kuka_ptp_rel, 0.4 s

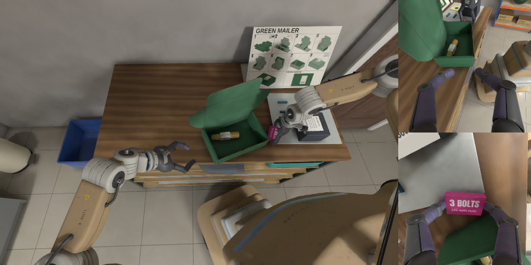R joints 103 25 -125 108 -61 -4 32, 380 -243 33, 8 -7 -99, -73 67 -10, 69, tips 0 -43 146, 0 42 147. L joints 79 60 -78 103 -54 31 143, 394 186 179, 1 -79 -62, -100 -1 0, 40, tips 0 29 146, 0 -28 147. Torso joints 489. Base. Camera 193 235 810, 39 -17 -91, -39 -92 0

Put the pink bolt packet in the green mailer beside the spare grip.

R: PTP_REL {A1 9.92, A2 2.46, A3 5.52, A4 5.37, A5 -6.65, A6 9.13, A7 4.17}
R: GRIP(54.1)
R: SET_index({index_x 0.0, index_y -1.3, index_z -0.2})
L: GRIP(40.6)
